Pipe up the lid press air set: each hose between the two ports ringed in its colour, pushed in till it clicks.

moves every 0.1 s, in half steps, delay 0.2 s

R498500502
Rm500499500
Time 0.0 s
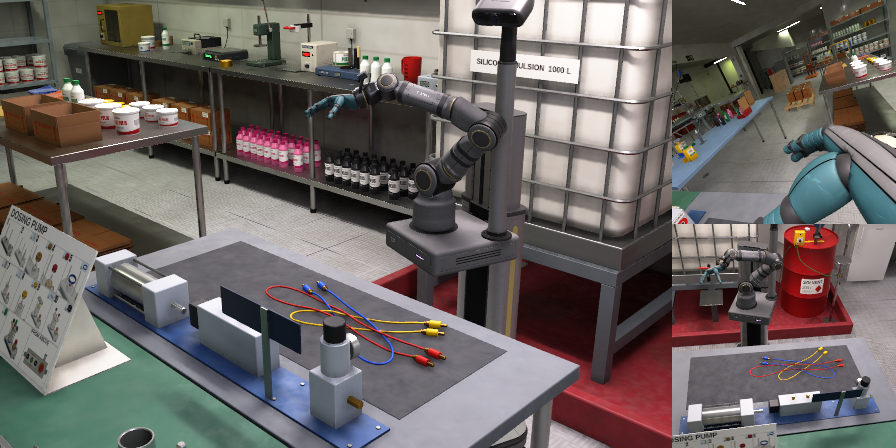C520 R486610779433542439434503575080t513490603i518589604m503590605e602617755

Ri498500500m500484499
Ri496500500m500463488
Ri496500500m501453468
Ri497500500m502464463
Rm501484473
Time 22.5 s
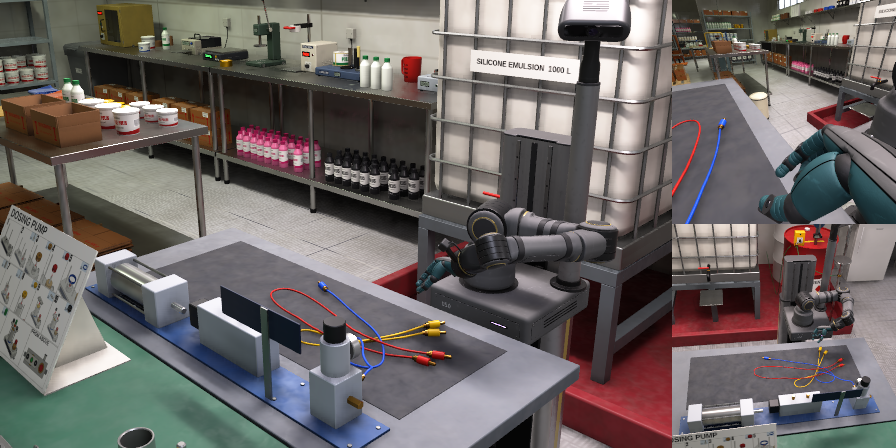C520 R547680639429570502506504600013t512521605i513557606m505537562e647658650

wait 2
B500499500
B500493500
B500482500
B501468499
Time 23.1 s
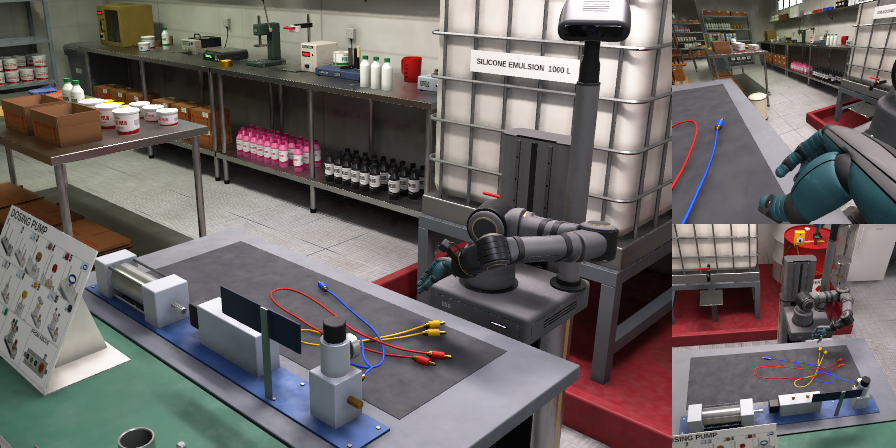C520 R547680640429570502507504600013t512521605i513557606m505537562e647659651

B501455499
B501445499
B501438499
B501434499
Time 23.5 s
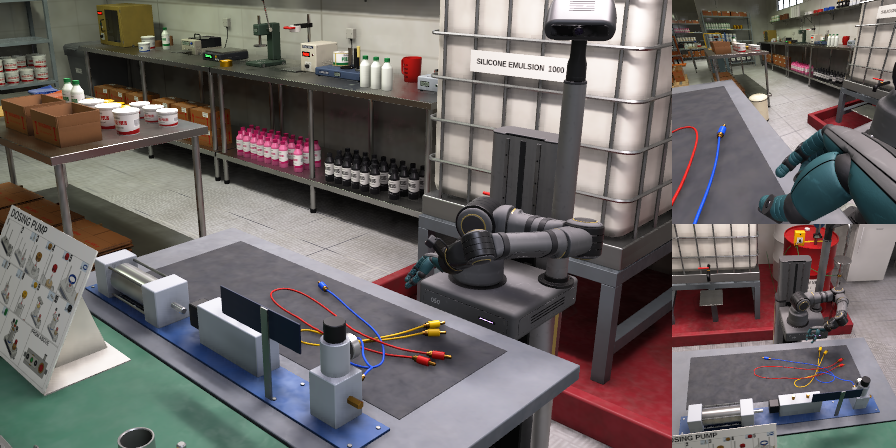C520 R538680648429570502507504600013t512521605i513557606m505537562e639659659

B501433499
B501436499
B501442499
B501451499
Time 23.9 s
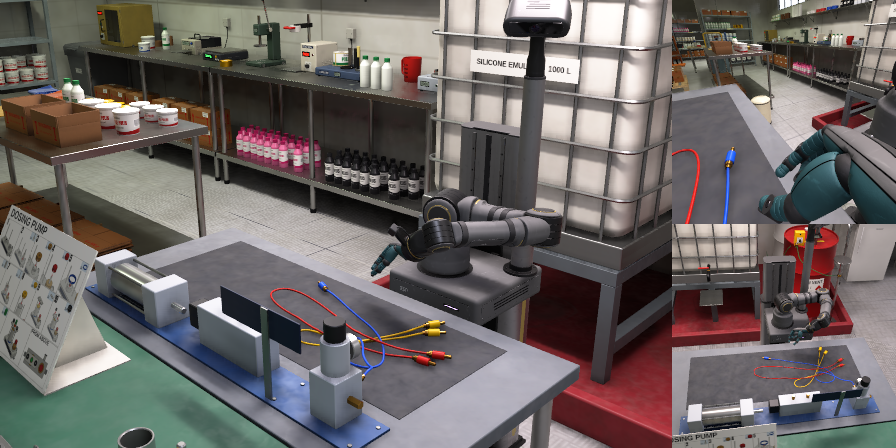C520 R519680667429571502507504600013t512521605i513557606m505537562e620659677

B501462499
B500475499
B500488500
hold
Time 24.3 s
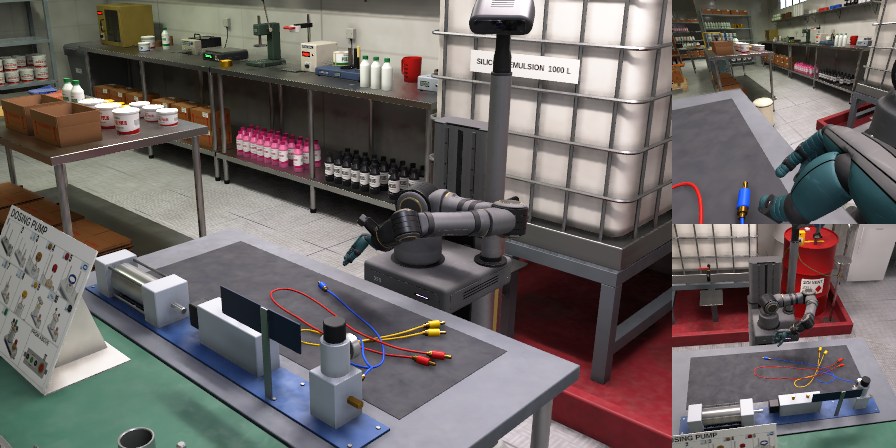C520 R504680682429571502507504600013t512521605i513557606m505537562e605659691

hold
hold
hold
R493484492498510494500
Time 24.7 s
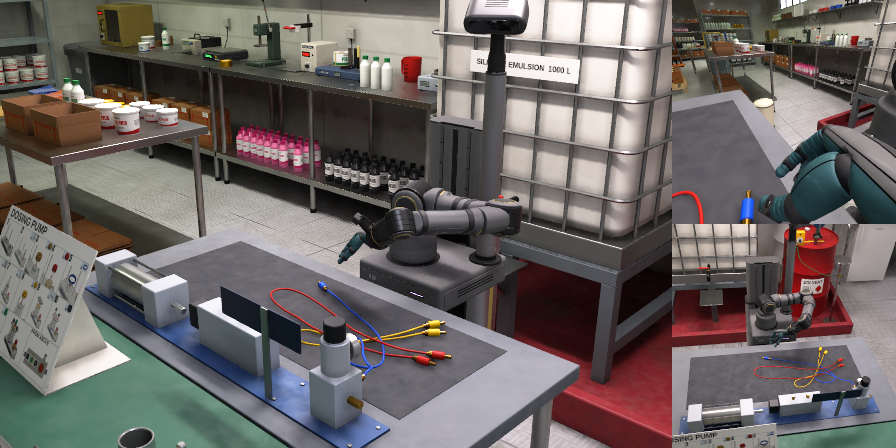C520 R502680683429570503507504600013t512521605i513557606m505537562e602659694

R487468481499520488500
R483452477497532480500
R483446481497540478500
R487440485495544478500
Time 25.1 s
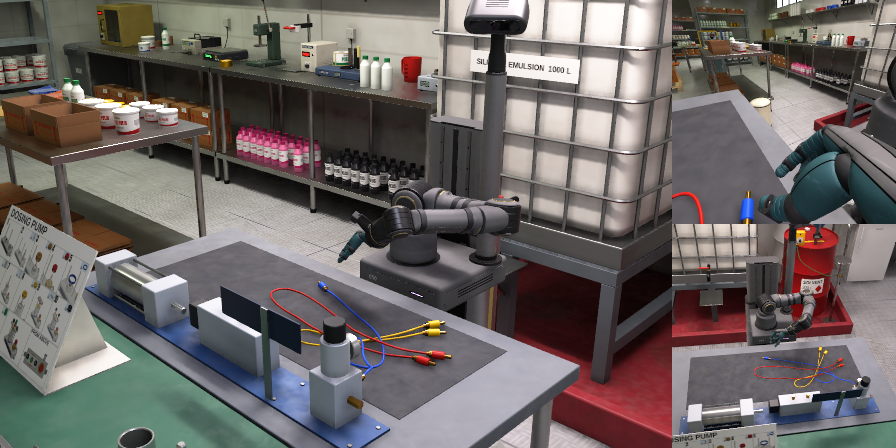C520 R502678682431572505511504599013t512521605i513557606m505537562e600657691

R487438487493548480500
R487438483493550484500
R485446481495550486500
R483476479496550492500
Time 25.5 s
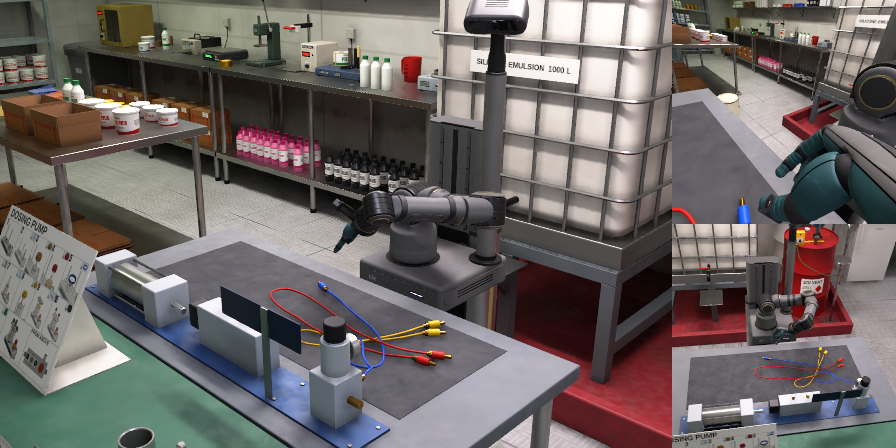C520 R500670680442580518533503594013t512521605i513557606m505537562e588649681

R483512479498550496500
R485542481502552502500e429496474
R489558483506552506500e437476486
R491562485509550509500e440458496
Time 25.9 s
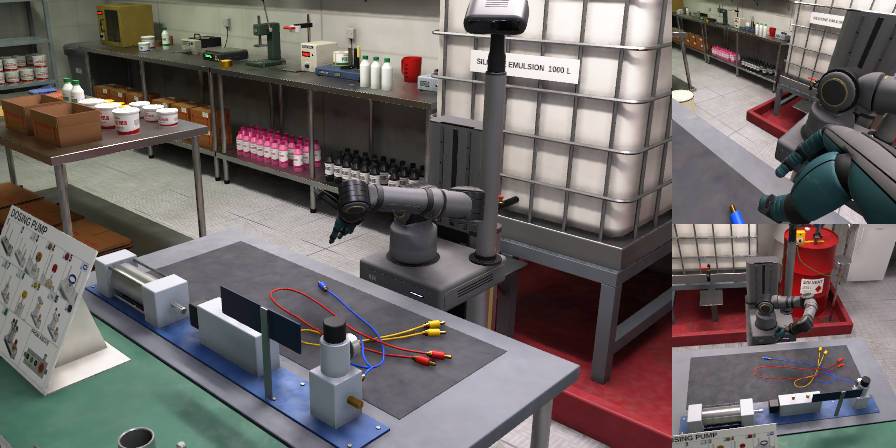C520 R498665677453583530557503582013t512521605i513557606m505537562e575644675

R493562488511548511500e436452500
R491562487515548513500e428452504
R491560487517546515500e418454505
R489556483517540513500e411464507
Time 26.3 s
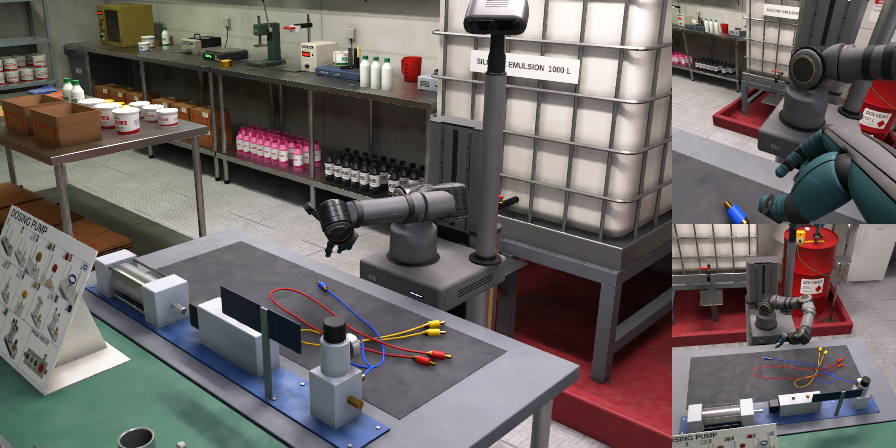C520 R497674675461580546577502563013t512521605i513557606m505537562e565640673

R489550479513530511500e413470509
R491534483508520506500e435482508
R495518490e464488506
hold
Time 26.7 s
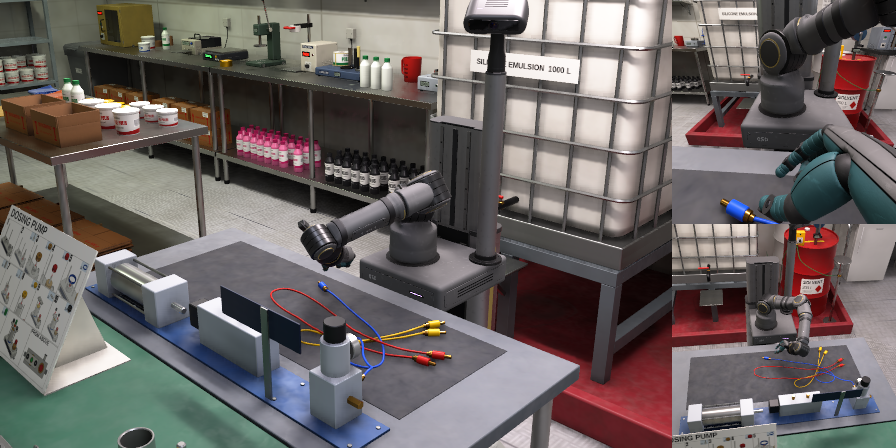C520 R496683673467572561589503545013t512521605i513557606m505537562e552634674

hold
hold
hold
R493512512
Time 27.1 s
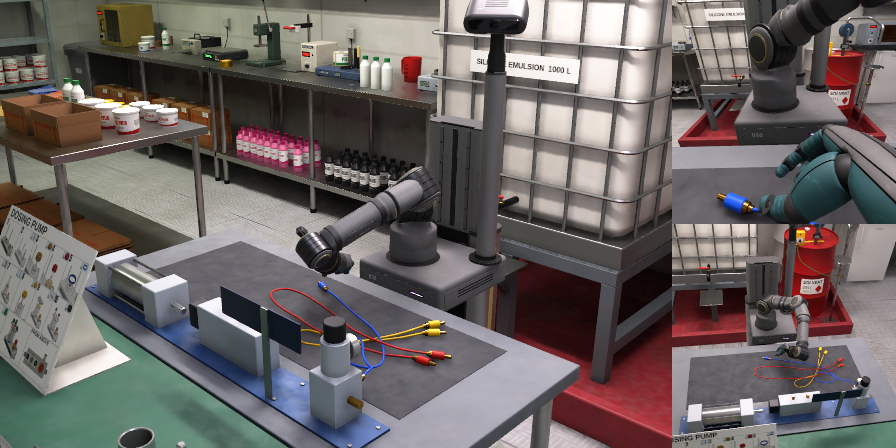C520 R495685672469571564591504540013t512521605i513557606m505537562e547633674

R489524521
R484538533500498500500
R481546541t501501500i500499500
R479548541
R482548539t500503500i500497500
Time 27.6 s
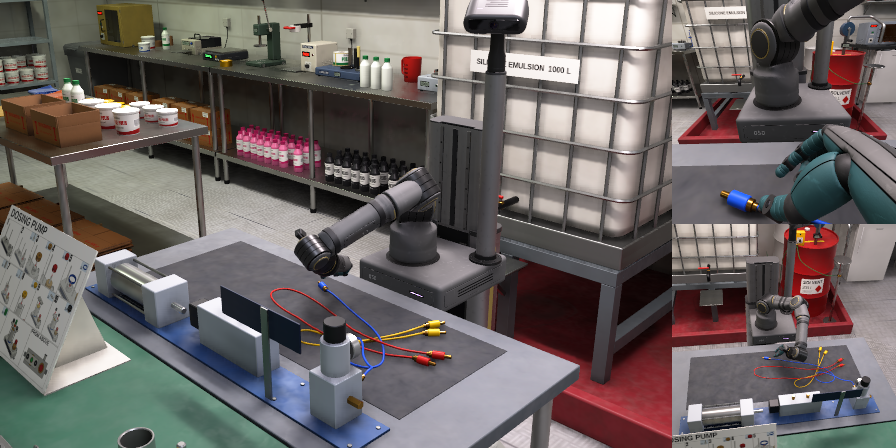C520 R494688674469571563591504541013t512521605i513557606m505537562e547633674

R486544529t501505499i501494499
R491538521t500502500i500498500
R493530512
R496524506
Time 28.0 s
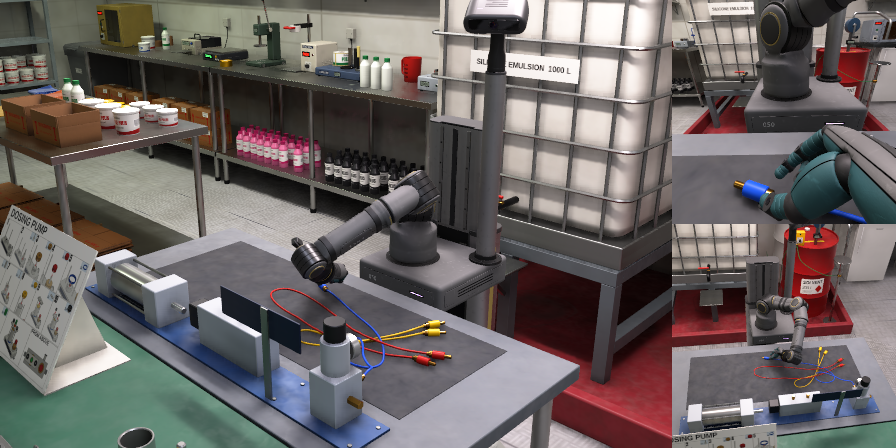C520 R492696680469571563591504541009t513524605i513554606m505537562e546635673

R498516502i500501500
R498510502
hold
hold
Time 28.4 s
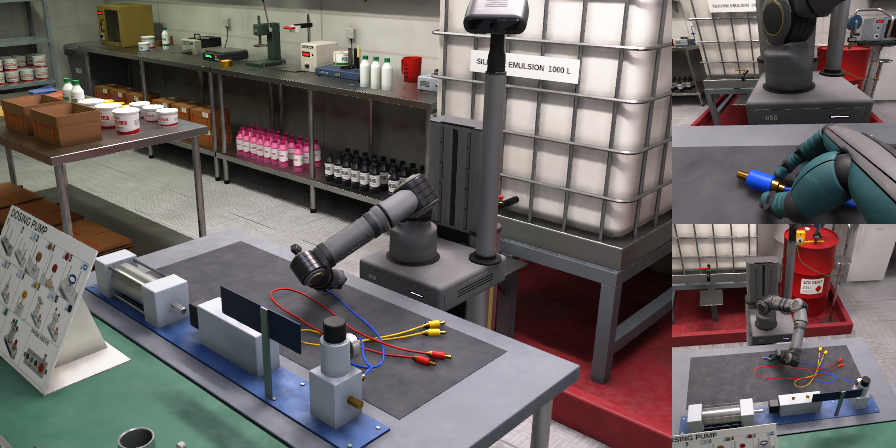C520 R491700681468571563591504541008t513524605i513554606m505537562e546637673

Rt500506500i500494500
hold
R498502500t500506500i500493500
Rt500503499i500495498
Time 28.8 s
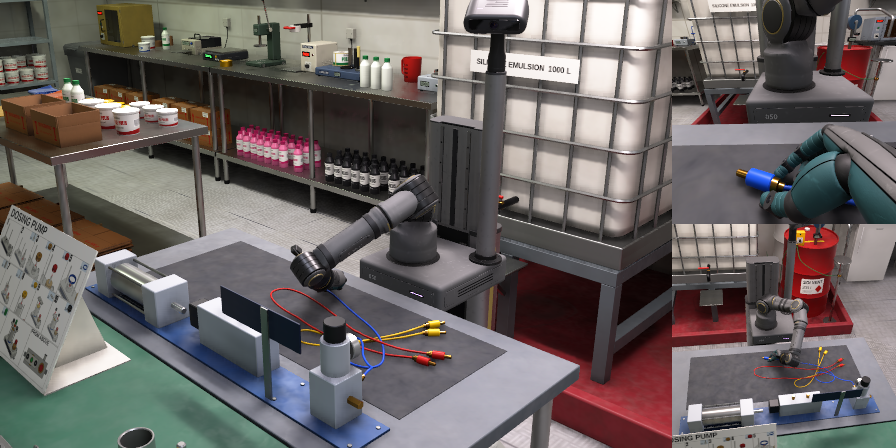C520 R491700681468571563591504541007t513525605i513554606m505537562e545637673

Rt500507497i501492496m500500498
Rt501509497i502490496m500500497
Rt501510497
Rm500500497
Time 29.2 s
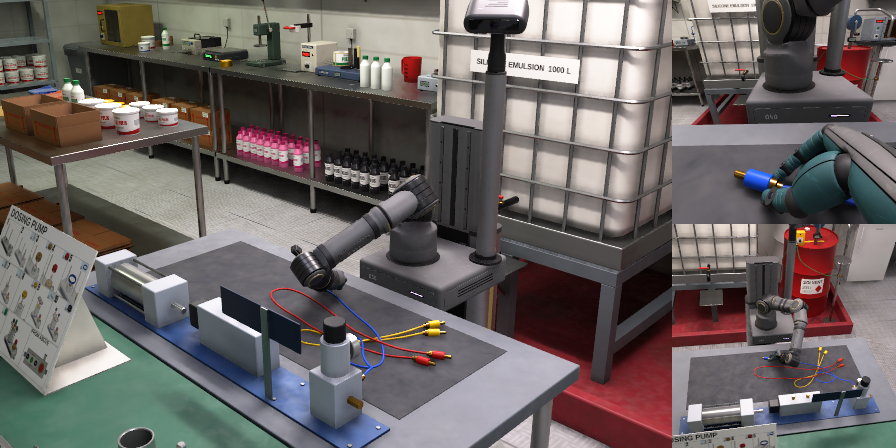C520 R491700681468571563591504541003t513527605i513550606m505537562e545637673

hold
Rm500500497
hold
Rt500507498i500494498m500500497
Rt500505499i500496499
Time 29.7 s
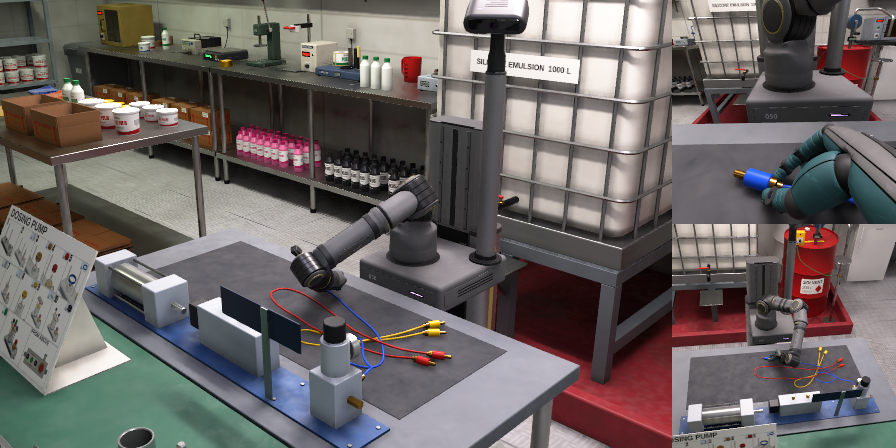C520 R491701681468571563591504541003t513528605i514550605m505537557e545637673

R498488496t500509497i501492498m500500499
R497470486500498498500t501513496i502489497m500500499
R496446474500490500500t501511497i501490497
R496426464498478500500t501509497i501491497m500501498e526480508
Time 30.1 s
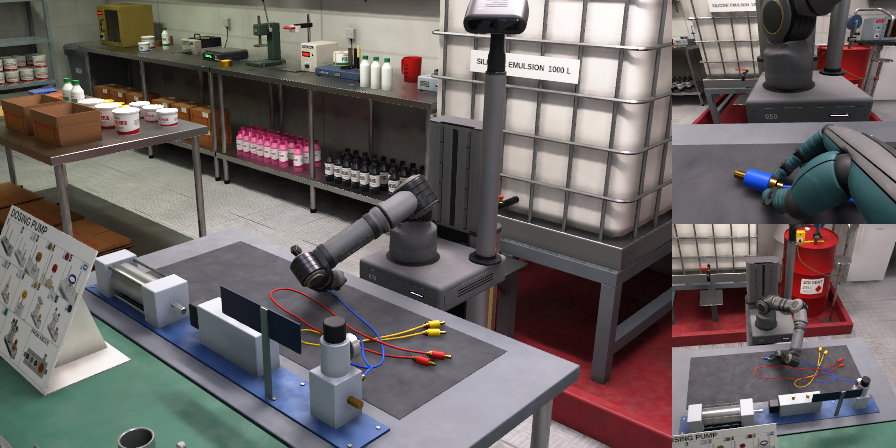C520 R491700681468571563591504541003t513528605i514550606m505537555e545637673

R496418460496464502500e546484505
R497420456494456502500e560494504
R497428456494450502500t502512496i502489496e564502502
R497434454494450500500t502514496i502487496e564510502
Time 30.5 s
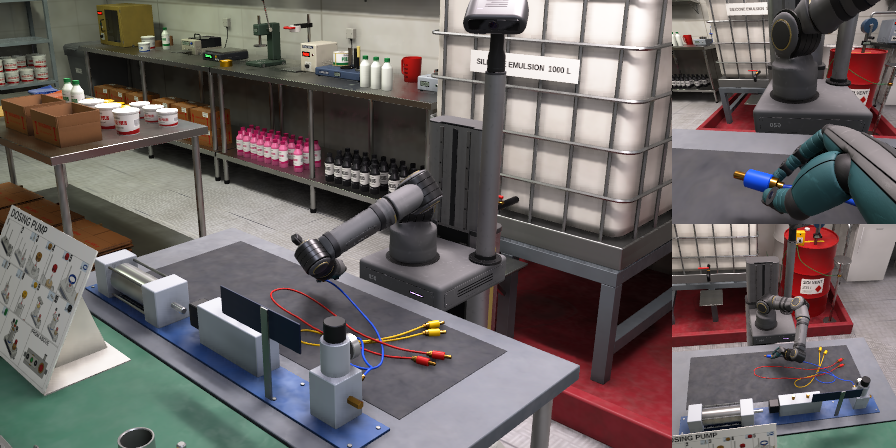C520 R490689675461572558585505552003t513528604i513550606m506538553e548635673

R497436452494448500500t502515495i502486495e562512502
R497438452494448502500t502517494i502484493e560516502
R495440450494448502500t502518493i503481492e554518501
R495442448492448502500t502519493e550520503
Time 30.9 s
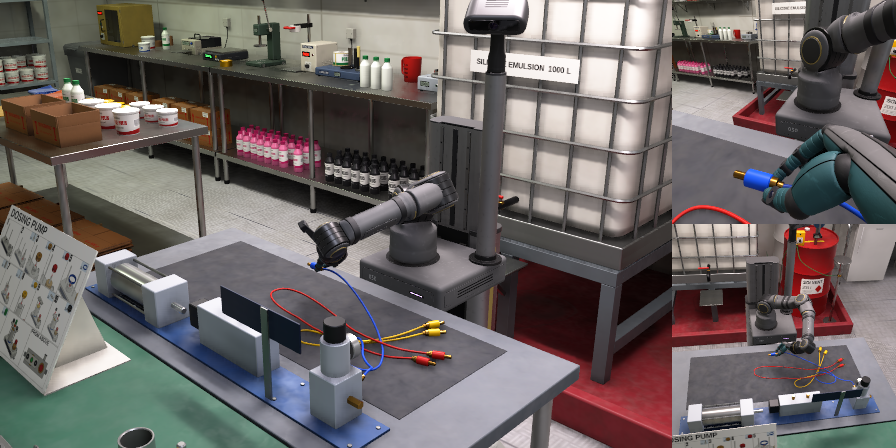C520 R489679667447573543569507573002t513529604i513550606m506538553e558635674

R493446445494448502500e542522503
R493450443494448502500e536524500
R492456439494448502500e532528500
R490462435492448502500e526524500
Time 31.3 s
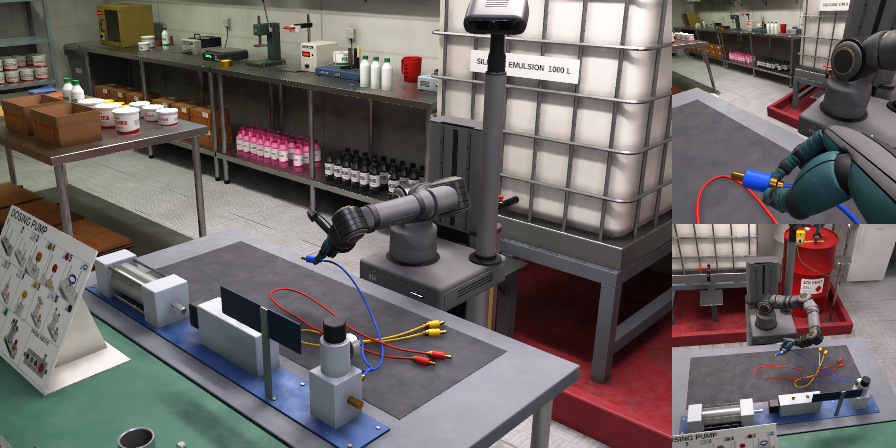C520 R488671658437574524546511588002t512529604i515549606m506538553e566638674

R490472433492448502500e522522499
R488484429492446502500t504513496i500487495e522522501
R488498429494448502500t504509497i499491497e518526499
R488512429494448502500e520524501
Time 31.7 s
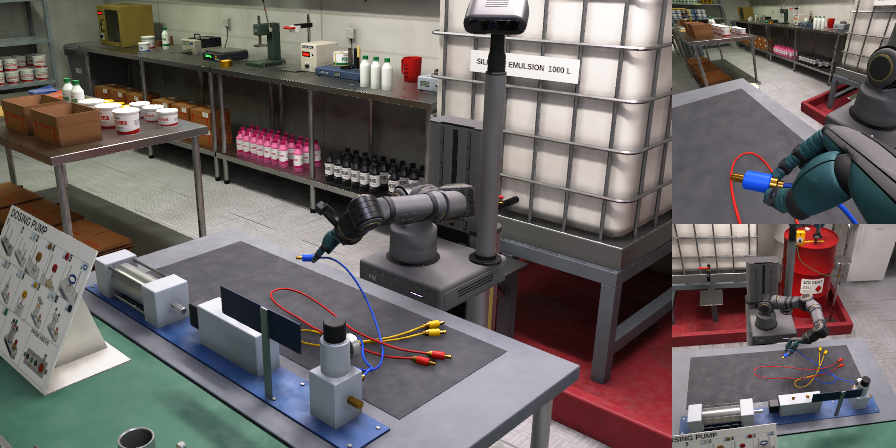C520 R487665648433574503520514597002t512529604i515549606m506538553e570642674

R488524431492448502500i501491497e524520503
R488534435492448502500t501509497e528514508
R488540439492448502500t501511496i502489496
R488546441492448502500t501513496i502487496
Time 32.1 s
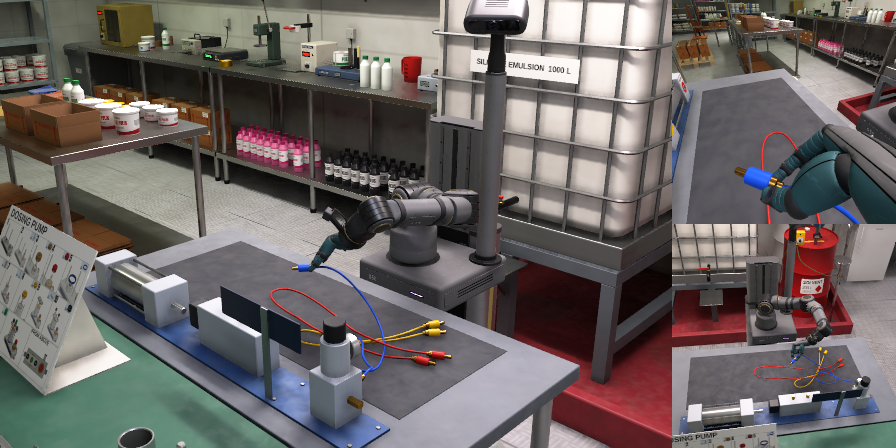C520 R485667636435574481492518598003t514528604i513550606m506538553e572645674

R485548443492448502500t501515495i503486495
R485550445492448502500t501517494i503484494
R481550445492448502500t501518493i503482492
R479550445492448502500t502519493i503480492
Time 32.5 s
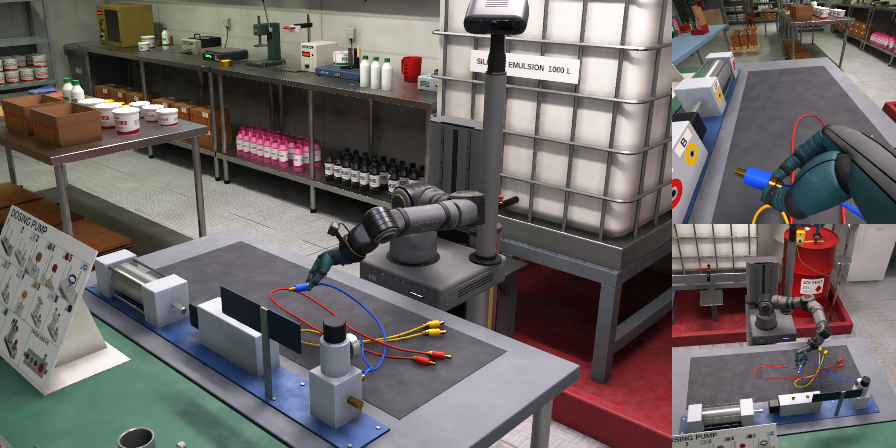C520 R484674626443572461465521591002t514529604i514550606m506538553e576647675

R472552440492450502500i503481492
R460556437494458502500
R454554439496468502500
R453546447
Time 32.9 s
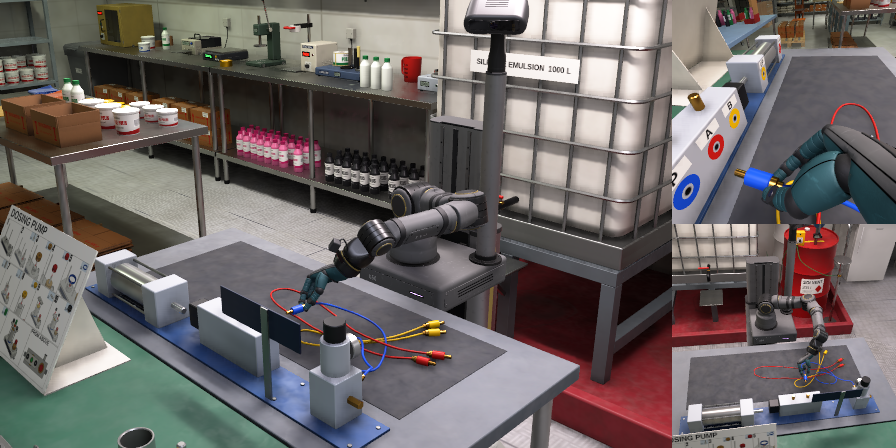C520 R481682616455570444442524578002t514529604i513550606m506538553e577647675

R462532462498490500500
R477518479
Rt501516494i503483493
R496502498t501510497i502489496
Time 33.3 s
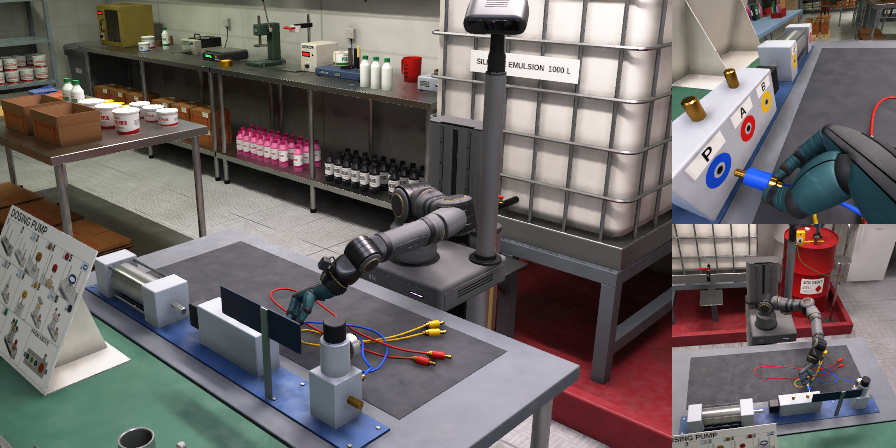C520 R475689608461569439434525571002t514529604i513550606m506538553e570649672

Rt500508498i501491497
hold
Rt500509497
R496498500500500498500
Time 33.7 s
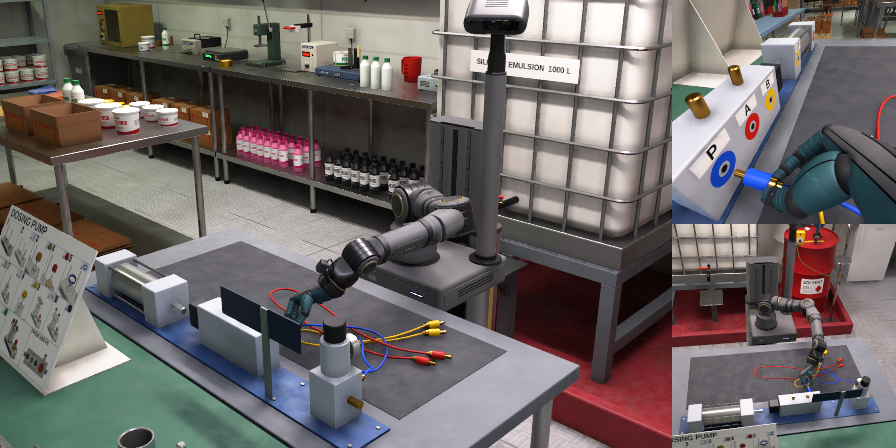C520 R474690607461569439433525570003t513528605i513550606m506538553e569650672

R492496496504500496500
R487496491504500494500
R485496489
R485498489
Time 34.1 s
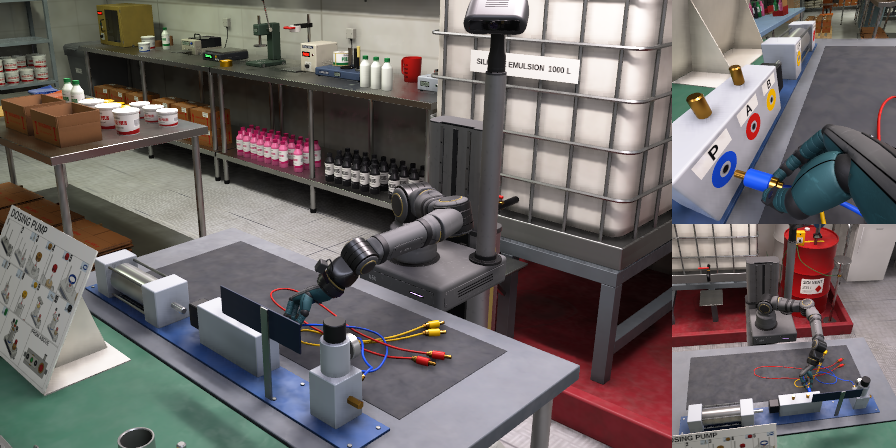C520 R473689607462570439434525570003t513528604i513550606m506538553e568649671

R489498491
R488500493
R490498493
hold
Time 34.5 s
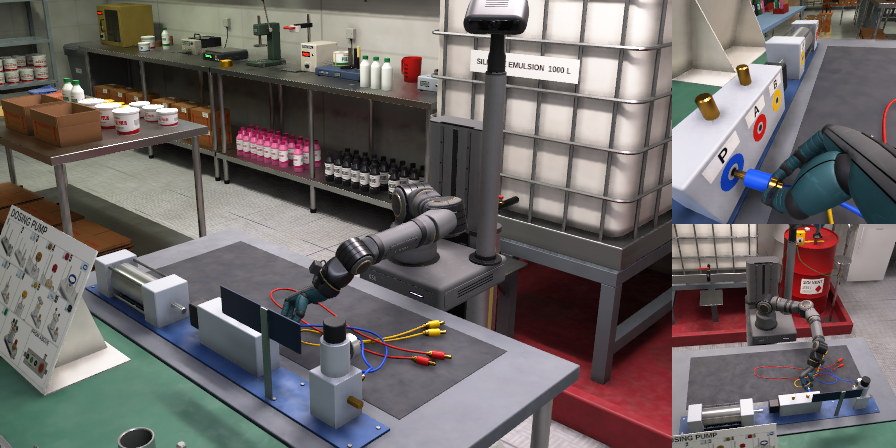C520 R472689605463571440434525571003t513528604i513550606m506538553e564649670

R494498498
hold
hold
hold
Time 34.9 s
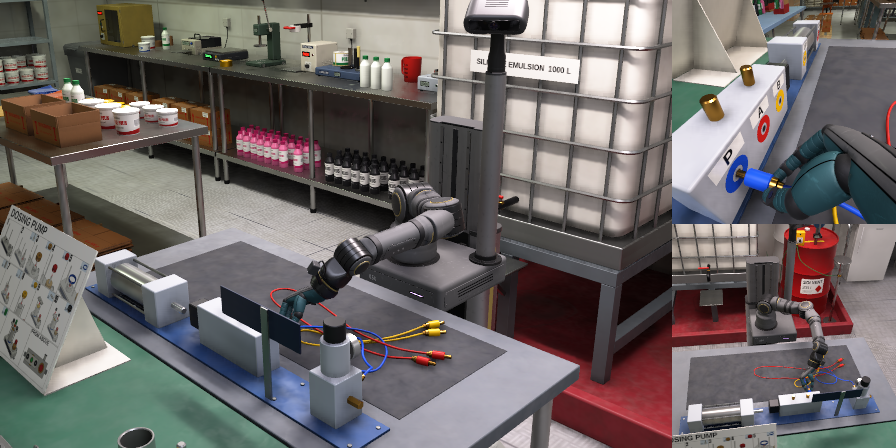C520 R471689604463571440434525571003t513528604i513550606m506538553e563650670

R494500494t502511496i502489496
R491500487t502515495i503485494
R489500483t502517494i503483493
R487500481t503519493i504480492
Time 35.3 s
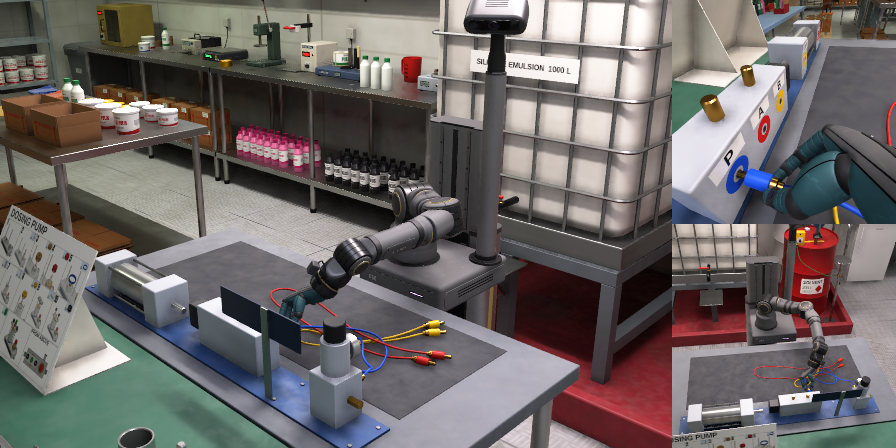C520 R471689604463571440434525571003t513529604i513550606m506538553e562650670

R487500481t503522491i504477490
R487498481t504525489i505475488
R487500479t504527487i506471485
R487500479t505529485i507469482
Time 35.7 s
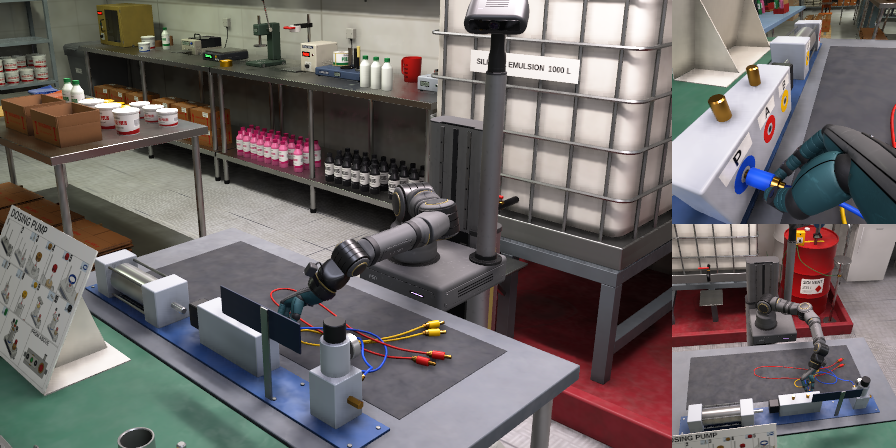C520 R470689602463571440434525571001t512530604i513550606m506538553e559651669

Rt504529485
R493500486498498502500
R495500492
R498500500
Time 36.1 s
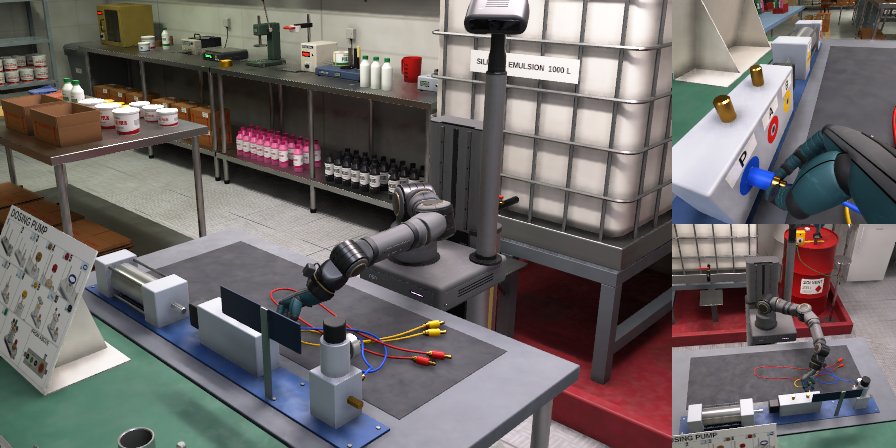C520 R469689601463572441435525572000t512532603i513552606m506538553e557651669

R500500504
R502500508
hold
R502500506
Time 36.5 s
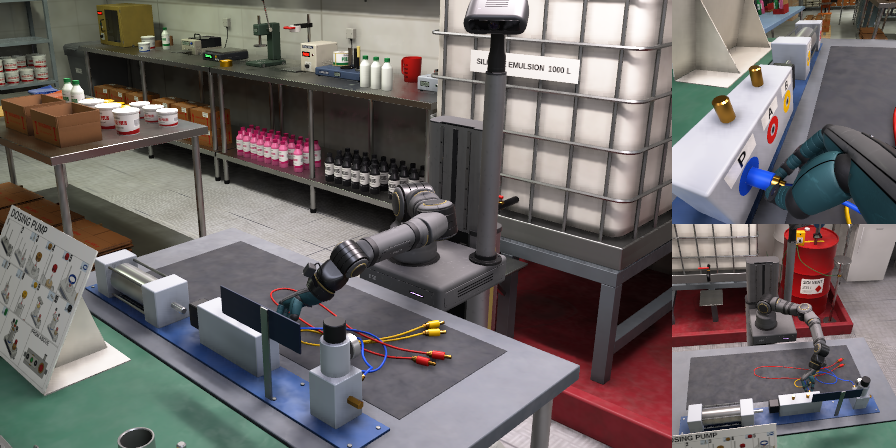C520 R469689601463571440435525571001t512531604i513551606m506538553e558651669

Rt503526487i506471485
Rt503529485i506469483
hold
Ri506469483
Rt502522490i504476489
R500498502t500508497i501491497
R498498502t500499500i500501500
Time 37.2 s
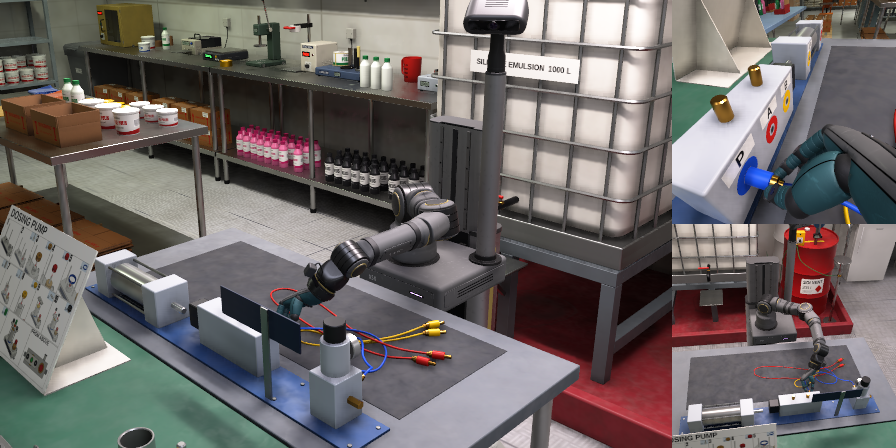C520 R469689602463571440434525571001t513531604i513551606m506538553e560651669

Rt500499500i500501500
Rt500499500i500502500
R502490506t500498500i500502500
R507478510t500494500i500505500m500500501
R515460517t500493500m500501503
R523448523t500495500i500502499m500498506
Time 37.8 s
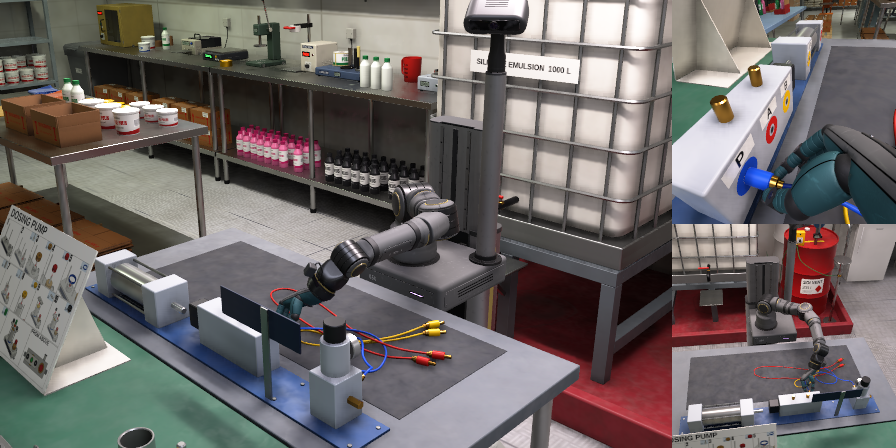C520 R469689602463571440434525571005t513528604i513554606m506538553e559651669

R528440532m500498506
R534440536498502500500i499500500m500499506
R534446536490508495500
R532456532481516491500
